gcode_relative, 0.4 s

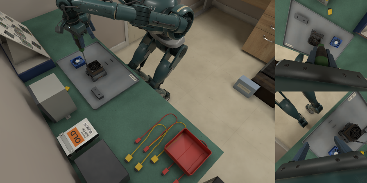R 421 -114 157, -15 27 -95, 51 85 16, 84. L 556 13 224, 1 -1 -100, 23 -97 1, 29. Base. Camera 769 726 778, -36 -45 -82, -77 64 -1

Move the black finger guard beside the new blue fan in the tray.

T1 G91 G1 X4.3 Y-11.6 Z-23.6 A-9.0 B-6.6 C18.6 S84.5
T2 G91 G1 X1.1 Y-1.1 Z0.1 A-0.5 B0.1 C50.9 S0.3
